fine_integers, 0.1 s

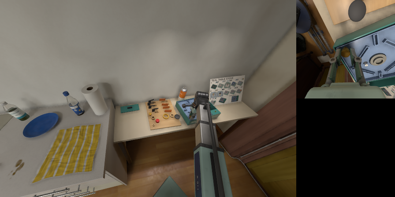R 614 346 95, -1 -1 -100, 75 66 -1, 25. Base. Camera 10 230 789, 48 53 -70, 74 -67 0
61362,34650,9520,-12860,-28655,217,2532,0,0,0

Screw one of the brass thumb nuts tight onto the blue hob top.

61360,34650,9522,-13542,-28335,217,1595,-18,9,-1
